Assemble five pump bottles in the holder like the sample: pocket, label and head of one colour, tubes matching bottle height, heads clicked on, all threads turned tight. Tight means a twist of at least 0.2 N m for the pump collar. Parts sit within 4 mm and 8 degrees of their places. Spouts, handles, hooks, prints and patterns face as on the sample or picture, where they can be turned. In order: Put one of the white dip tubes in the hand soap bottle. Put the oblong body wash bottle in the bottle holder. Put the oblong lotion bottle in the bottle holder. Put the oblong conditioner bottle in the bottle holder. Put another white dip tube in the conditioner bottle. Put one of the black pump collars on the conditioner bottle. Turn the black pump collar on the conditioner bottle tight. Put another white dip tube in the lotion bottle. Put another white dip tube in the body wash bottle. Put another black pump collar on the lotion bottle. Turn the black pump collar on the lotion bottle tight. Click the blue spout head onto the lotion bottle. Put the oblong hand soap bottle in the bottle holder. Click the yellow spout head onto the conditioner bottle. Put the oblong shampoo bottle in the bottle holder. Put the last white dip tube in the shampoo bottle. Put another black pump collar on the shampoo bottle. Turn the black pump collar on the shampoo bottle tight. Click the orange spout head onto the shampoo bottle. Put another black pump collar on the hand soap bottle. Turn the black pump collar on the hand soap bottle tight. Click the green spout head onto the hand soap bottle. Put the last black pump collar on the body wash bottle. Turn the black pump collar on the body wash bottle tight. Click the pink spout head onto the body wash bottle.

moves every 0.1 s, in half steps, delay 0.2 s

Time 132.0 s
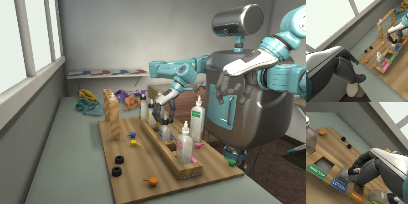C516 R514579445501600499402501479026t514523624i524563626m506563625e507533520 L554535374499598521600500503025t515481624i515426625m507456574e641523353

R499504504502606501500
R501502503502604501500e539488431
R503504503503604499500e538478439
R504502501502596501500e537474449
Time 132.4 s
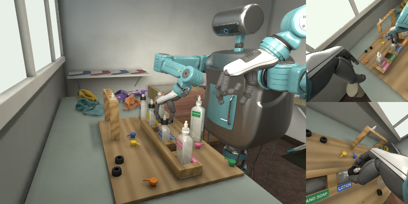C516 R514579446500600499414500551026t514523624i524563626m506563625e514523503 L554535374499598521600500503025t515481624i515426625m507456574e641522353

R502502501500582500500e528486461
R502502501500554500500
R502502501501524498500e509498486
R500502500501506498500
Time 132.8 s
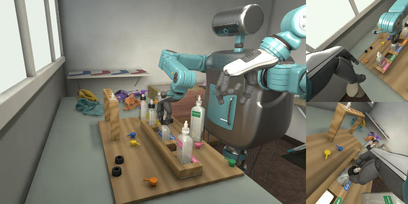C516 R514579446499600500462500592026t514523624i524564626m506563625e521519493 L554535374499598521600500503025t515481624i515426625m507456574e641523353

hold
hold
R501502498500496500500t503514497i499491497m500496498
R501504496500494500500t501503500i500498500m500499500
R504504495501486498500t500499500i500501500m500501500
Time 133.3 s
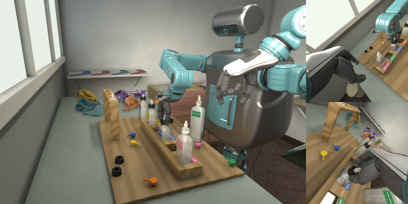C516 R514579447499600500467500594026t515523624i524564626m506563625e522518492 L554535374499598521600500503025t515481624i515426625m507456574e641523353

R502504494501476498500t500499500i500501500m500502500e496506505
R501504496501452498500t500498500i500502500m500502500
R501504496501430498500t500497500i500502500m500503500e479500529
R501500498500408500500t500494499i499509499m500509500e470498543
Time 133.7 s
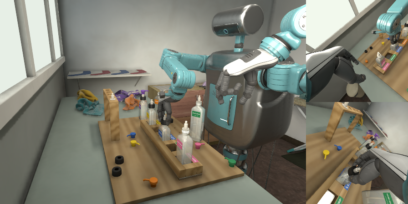C516 R515579446499600500459500591029t515521625i524566626m506565625e522518492 L554535374499598521600500503025t515481624i515426625m507456574e641523353

R503500499500394500500t500496499m500509500e463502557
R500498500500388500500t500499500
R500500500500386500500t500502500i500502500e465474577
R499500502500386500500
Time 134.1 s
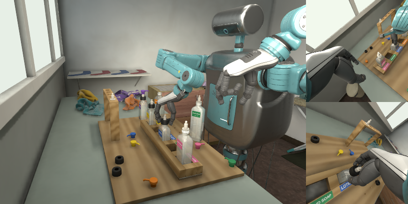C516 R515579445500600500414500550041t515517624i524573625m506572625e516518500 L554535374499598521600500503025t515481624i515426625m507456574e641522353

R501500503501388498500
R502500501501388498500
R500500500500388500500
R500500500500392500500
